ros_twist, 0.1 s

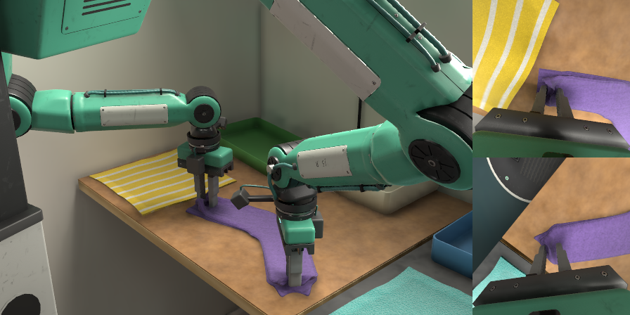R 279 -275 24, -1 0 -100, 76 65 -1, 20. L 413 22 23, 0 -1 -100, 8 -100 1, 20. Base. Camera -484 -729 639, 73 55 -41, 59 -81 -2

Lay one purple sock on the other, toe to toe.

right_twist: {linear: {x: -0.008, y: -0.009, z: -0.002}, angular: {x: 0.00, y: 0.00, z: 0.00}}
right_gripper: {position: 0.032}
left_twist: {linear: {x: 0.003, y: 0.013, z: 0.003}, angular: {x: 0.02, y: 0.01, z: 0.00}}
left_gripper: {position: 0.032}
cmd_vel: {linear: {x: 0.000, y: 0.000}, angular: {z: 0.00}}
